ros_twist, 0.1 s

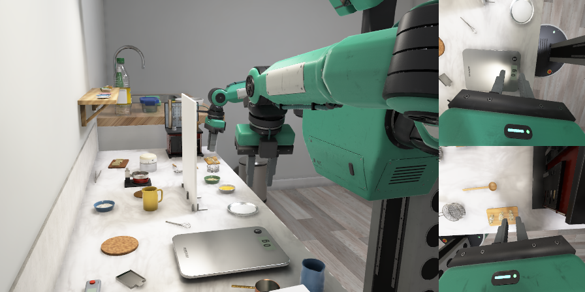R 281 -643 52, 14 1 -99, 6 -100 0, 17. L 371 76 157, -3 -25 -97, -98 17 -1, 30. Base. Camera 663 759 405, -28 -93 -23, -96 28 1

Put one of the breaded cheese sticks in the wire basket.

right_twist: {linear: {x: 0.016, y: 0.004, z: -0.083}, angular: {x: 0.00, y: 0.00, z: 0.00}}
right_gripper: {position: 0.017}
left_twist: {linear: {x: 0.000, y: 0.000, z: 0.000}, angular: {x: 0.00, y: 0.00, z: 0.00}}
left_gripper: {position: 0.030}
cmd_vel: {linear: {x: 0.000, y: 0.000}, angular: {z: 0.00}}
